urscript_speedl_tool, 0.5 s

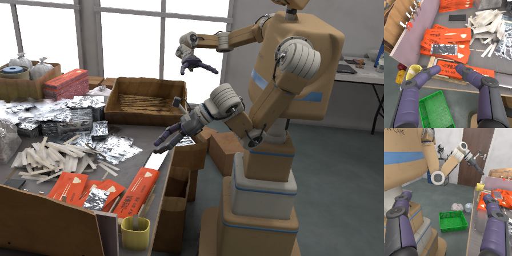R 62 437 1345, 28 7 -96, -96 0 -29, 126, tips 0 -74 146, 0 74 147. L -62 497 827, -76 64 -8, -6 6 100, 26, tips 0 22 146, 0 -21 147. Camera 725, 3 46 89, 100 -7 0

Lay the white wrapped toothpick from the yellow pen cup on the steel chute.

speedl(in_tool([0.000, 0.000, 0.000, 0.00, 0.00, 0.00]), a=5) # right
rq_move(0) # right
set_thumb([0.000, 0.000, 0.000]) # right
set_index([0.000, 0.000, 0.000]) # right
speedl(in_tool([-0.005, 0.002, 0.001, -0.02, 0.00, -0.10]), a=5) # left
rq_move(203) # left
set_thumb([0.000, 0.000, 0.000]) # left
set_index([0.000, 0.000, 0.000]) # left
